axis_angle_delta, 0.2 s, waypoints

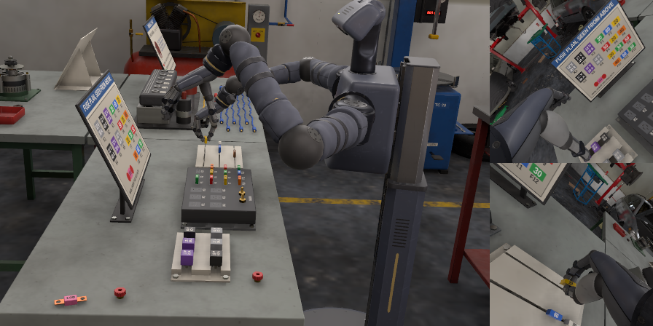R 577 -290 878, 0 0 -100, 98 22 0, 5, tips 15 35 124, 24 55 125, 6 57 125, -10 40 64, -21 39 58. L 462 354 1146, 0 0 -100, -100 0 0, 96, tips 15 12 123, 21 -106 124, 4 -106 125, -13 -107 122, -28 -104 102. Base. Camera 102 1726 1554, 15 -93 -35, -98 -18 5

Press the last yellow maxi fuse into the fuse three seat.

right position: -0.7 4.2 2.0; rotation: -0.32 0.94 0.13 0.2; gripper: 0.0; thumb: 0.2 1.1 -0.4; index: -0.1 -0.6 -0.2; middle: -0.1 -0.5 -0.2; ring: 0.0 0.0 -0.3; little: 0.0 0.0 -0.1
left position: 0.0 0.1 0.0
